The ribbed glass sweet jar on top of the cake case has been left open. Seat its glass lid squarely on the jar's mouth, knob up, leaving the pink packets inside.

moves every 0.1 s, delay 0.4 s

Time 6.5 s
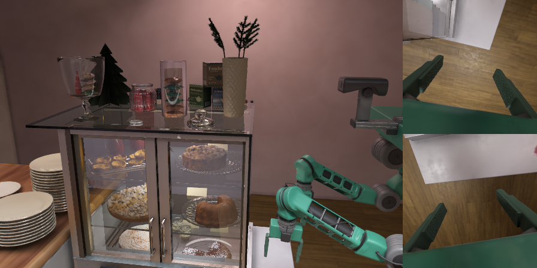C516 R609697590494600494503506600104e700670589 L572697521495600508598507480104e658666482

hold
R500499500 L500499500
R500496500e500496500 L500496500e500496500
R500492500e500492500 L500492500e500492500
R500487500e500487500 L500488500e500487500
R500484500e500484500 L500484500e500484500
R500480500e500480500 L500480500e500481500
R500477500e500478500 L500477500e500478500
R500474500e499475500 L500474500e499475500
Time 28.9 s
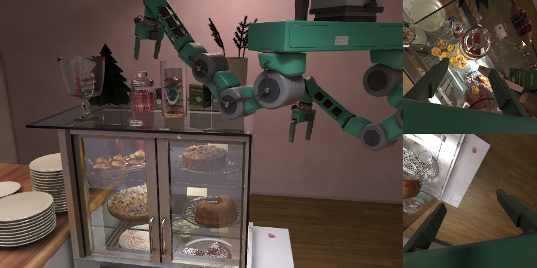C516 R613616627491600502584506554104e664588551 L440521618478592532582500558080e507524549

hold
hold
hold
hold
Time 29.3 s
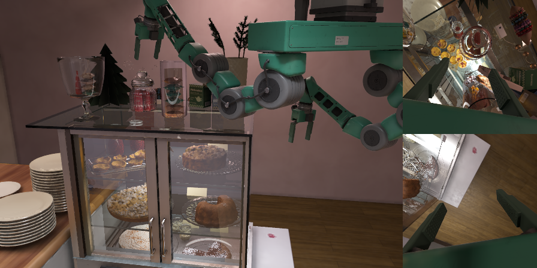C516 R613616627491600502584506554104e664588551 L440521618478592532582500558080e507524549

hold
hold
hold
hold
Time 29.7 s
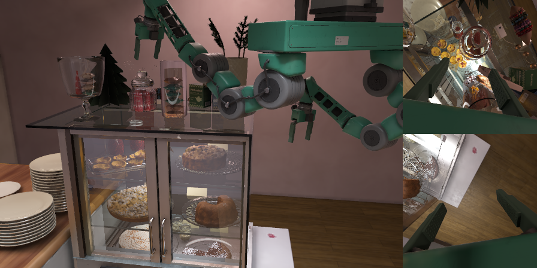C516 R613616627491600502584506554104e664588551 L440521618478592532582500558080e507524549

done
